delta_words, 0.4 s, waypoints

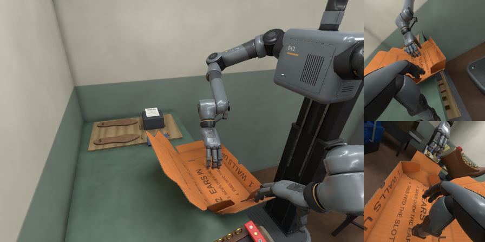R 142 554 670, 0 100 -4, 13 -4 -99, 72, tips 17 6 124, 28 95 125, 6 95 125, -17 95 121. L 292 492 373, -2 100 4, 51 5 -86, 96, tips 17 13 122, 29 -106 124, 6 -107 125, -18 -107 122. Base. Camera 1495, 1 48 87, 100 -2 0

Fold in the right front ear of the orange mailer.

R left 6 up 26 away 78 tipnear 4 cw 16 close 17t500506500i499490500m500488500r501487500 L left 50 up 12 away 79 tipnear 2 ccw 1 tipright 1t500500500i500500500m500500500r500501500 B500500500
